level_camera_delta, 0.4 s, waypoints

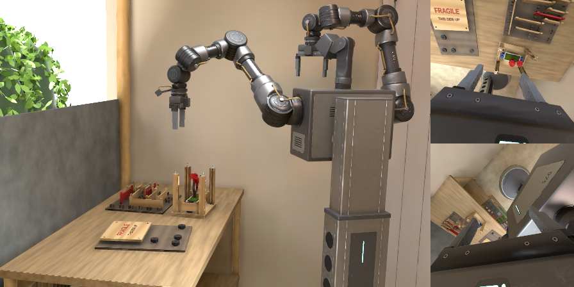R 402 16 2092, 0 100 0, 81 1 -59, 110. L -146 235 2023, 0 100 0, 24 0 97, 80. Base. Camera 618, 0 15 99, 100 -2 0

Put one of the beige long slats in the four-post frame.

R498501502500500500500 L499500500500500500500 B551503574
